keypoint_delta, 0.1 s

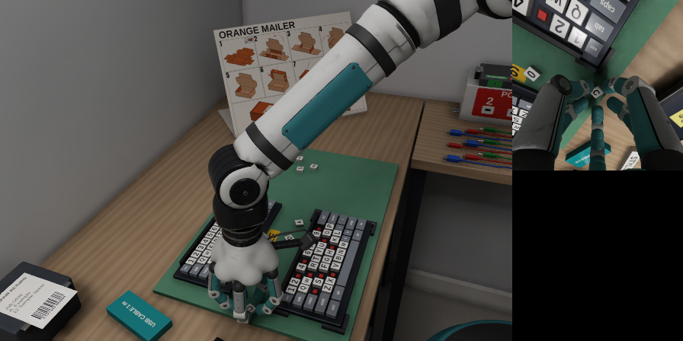R -37 589 495, 1 100 0, -72 0 -70, 27, tips 0 -22 147, 21 -7 147, 13 17 146, -13 17 147, -21 -7 147. Camera 625, -2 55 83, 100 4 0

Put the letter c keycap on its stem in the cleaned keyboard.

R501500501496501496502501502t500500500i500500500m500500500r500500500l500500500
